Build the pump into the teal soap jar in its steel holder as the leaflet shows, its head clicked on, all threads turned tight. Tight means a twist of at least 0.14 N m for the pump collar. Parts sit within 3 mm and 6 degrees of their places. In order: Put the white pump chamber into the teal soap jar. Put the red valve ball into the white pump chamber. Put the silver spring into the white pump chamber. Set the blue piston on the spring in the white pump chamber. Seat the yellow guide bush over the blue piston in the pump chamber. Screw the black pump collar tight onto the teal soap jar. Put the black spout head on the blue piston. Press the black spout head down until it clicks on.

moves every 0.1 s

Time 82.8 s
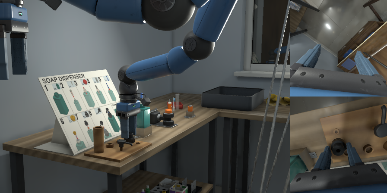C509 R481590566500600500451500413043e538504518 L432518413500600500502500400094e507485398

hold
hold
hold
hold
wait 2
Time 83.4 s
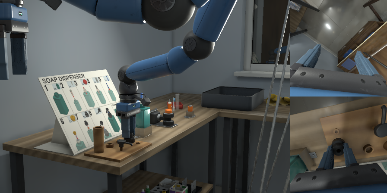C509 R481590566500600500451500413029e538503518 L432518413500600500502500400094e507485398

hold
R501498500500499500500
R501489500500493500500
R501479501500485500500
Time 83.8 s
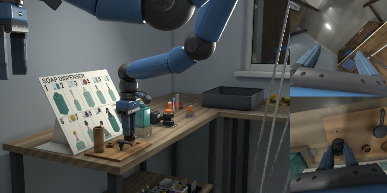C509 R481587566500600500458500409029e539504518 L432518413500600500502500400094e507485398

R502471503500472500500
R503466505500459500500
R504466508500454500500
R505466511499453500500
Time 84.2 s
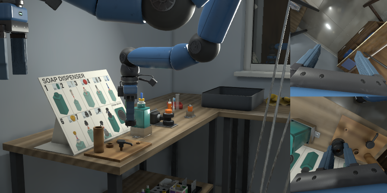C509 R482572569500600500519500402029e542505516 L432518413500600500502500400094e507485398

R507468514499453500500
R508469516500452500500
R509470518501452500500
R510472521501453500500
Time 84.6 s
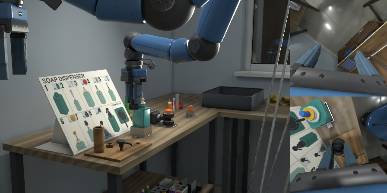C509 R486559577499600500580501440029e542505519 L432518413500600500502500400094e507485398

R512474523500453499500
R513475526500453499500
R514477528500453500500
R514480529500456500500
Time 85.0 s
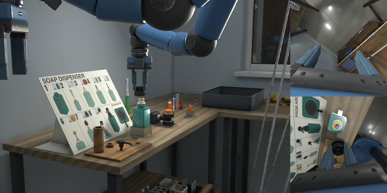C509 R492548589500600500600500507029e541502526 L432518413500600500502500400094e507485398

R512485523500466500500
R508489515500476500500
R504494507500487500500
hold
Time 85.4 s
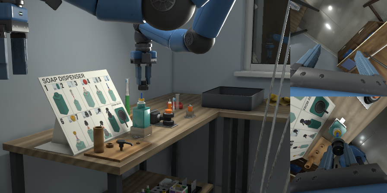C509 R495544595500600500593500537029e541499531 L432518413500600500502500400094e507485398

hold
R500500500
R499500502
R496502509
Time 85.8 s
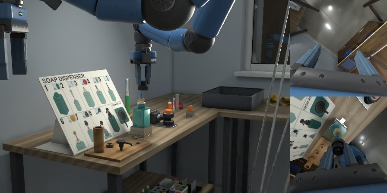C509 R494544595500600500593500536029e541499531 L432518413500600500502500400094e507485398

R494504516
R495505514
R497507507
R499510502
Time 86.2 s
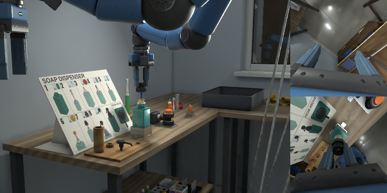C509 R492547600500600499593500536029e538496536 L432518413500600500502500400094e507485398

R500512500
R501517499
R500521499
R500518500
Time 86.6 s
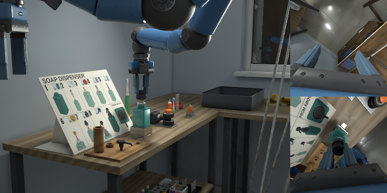C509 R492555600500600499593500536029e538496535 L432518413500600500502500400094e507485398

R500512500
R500510500
R501512499
R501513499
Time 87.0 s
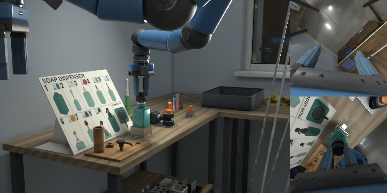C509 R492557600499600501593500536029e538496536 L433518412500600500502500400094e507485398

hold
hold
R501506499
R501499498
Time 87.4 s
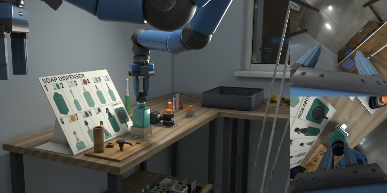C509 R492557600500600500593500536029e538496535 L433518412500600500502500400094e507485398

R501498499
hold
R501502499
R501505499
